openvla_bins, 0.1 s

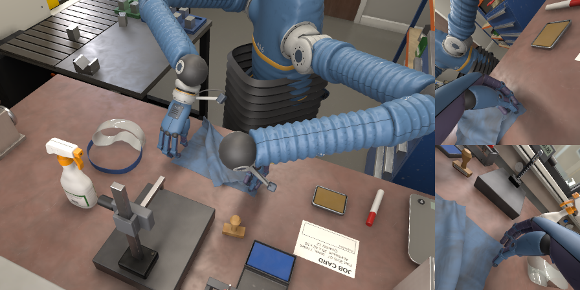R -109 8 987, -3 66 75, -49 65 -58, 32, tips 15 18 144, 23 65 142, 6 65 142, -11 65 138. L 101 116 934, -7 71 70, -57 55 -61, 0, tips 14 -35 144, 23 -48 142, 6 -49 141, -11 -44 138. Camera 769, 4 -69 -73

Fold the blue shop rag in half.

129 132 131 128 128 128 71 128 128 128 128 128 128 128 128 128 128 128 128 128 128 128 128 128 128 0 128 128 128 128 128 128 128 128 128 128 128 128
